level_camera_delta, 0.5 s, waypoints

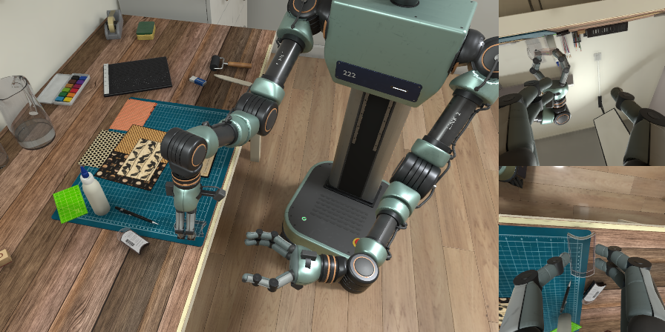R -140 775 501, -5 99 -11, -7 -11 -99, 34, tips 0 -25 145, 12 26 146, -12 25 146. L 4 742 397, -99 -14 9, -6 -20 -98, 87, tips 0 53 145, 12 -52 146, -12 -51 146. Camera 833, 0 75 66, 100 0 0

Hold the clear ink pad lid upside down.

R532483464486565494485t500508497i500493498m500494498 L500500500500500500501t500500500i500500500m500500500
